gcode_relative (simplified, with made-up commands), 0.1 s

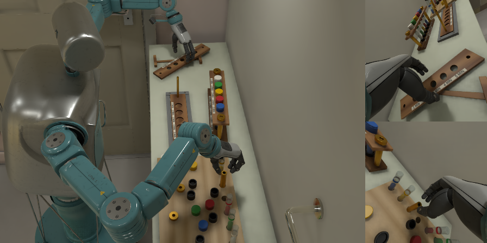R 559 -240 107, 0 0 -100, 98 20 0, 24, tips 15 27 124, 21 66 126, 4 67 126. L 483 423 48, 0 0 -100, -61 80 0, 68, tips 15 -5 124, 21 -88 126, 5 -88 125. Base. Camera 367 -965 1066, 6 70 -72, 100 -8 0

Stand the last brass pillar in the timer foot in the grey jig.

T1 G91 G1 X0.0 Y0.0 Z-6.9
T2 G91 G1 X0.0 Y0.0 Z0.0 A0.0 B0.0 C0.0 S67.4
